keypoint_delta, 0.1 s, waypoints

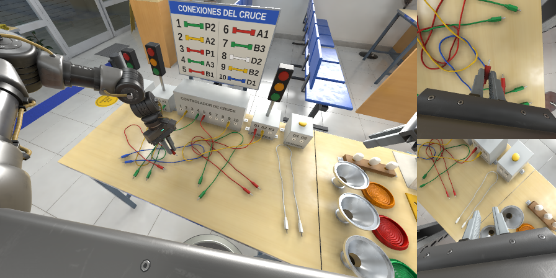R 432 320 251, -25 91 34, 81 0 59, 26. L -155 530 369, 29 93 -24, -63 0 -78, 12. Base. Camera 618, 0 78 63, 100 0 0

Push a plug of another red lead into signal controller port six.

R499501502500500500500500500 L510501510524499523502499510 B500500500
